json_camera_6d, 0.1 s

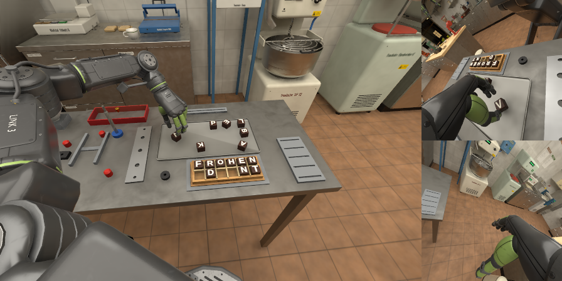R 533 48 148, 0 69 73, 45 -65 62, 96, tips 15 -12 123, 21 106 124, 4 106 125, -13 107 122, -28 104 102. L -131 -44 633, 0 69 73, -78 -45 43, 37, tips 15 -21 125, 24 -73 126, 7 -73 126, -10 -41 66, -22 -39 59. Base. Head 27 47. Camera 490, 0 -69 -73
{"right": {"position": [0.533, 0.048, 0.148], "rotation": [-0.895, -0.325, 0.307, 0.447, -0.648, 0.616], "gripper": 0.096, "thumb": [0.015, -0.012, 0.123], "index": [0.021, 0.106, 0.124], "middle": [0.004, 0.106, 0.125], "ring": [-0.013, 0.107, 0.122], "little": [-0.028, 0.104, 0.102]}, "left": {"position": [-0.131, -0.044, 0.633], "rotation": [-0.624, 0.571, -0.534, -0.781, -0.453, 0.430], "gripper": 0.037, "thumb": [0.015, -0.021, 0.125], "index": [0.024, -0.073, 0.126], "middle": [0.007, -0.073, 0.126], "ring": [-0.010, -0.041, 0.066], "little": [-0.022, -0.039, 0.059]}, "base": [0.000, 0.000, 0.000], "head": [0.463, 0.812]}

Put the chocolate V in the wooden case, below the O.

{"right": {"position": [0.533, 0.048, 0.148], "rotation": [-0.895, -0.326, 0.306, 0.447, -0.648, 0.617], "gripper": 0.096, "thumb": [0.015, -0.012, 0.123], "index": [0.021, 0.106, 0.124], "middle": [0.004, 0.106, 0.125], "ring": [-0.013, 0.107, 0.122], "little": [-0.028, 0.104, 0.102]}, "left": {"position": [-0.131, -0.041, 0.637], "rotation": [-0.617, 0.574, -0.538, -0.787, -0.448, 0.425], "gripper": 0.037, "thumb": [0.015, -0.021, 0.125], "index": [0.024, -0.074, 0.126], "middle": [0.007, -0.073, 0.126], "ring": [-0.010, -0.041, 0.065], "little": [-0.020, -0.038, 0.059]}, "base": [0.000, 0.000, 0.000], "head": [0.463, 0.812]}
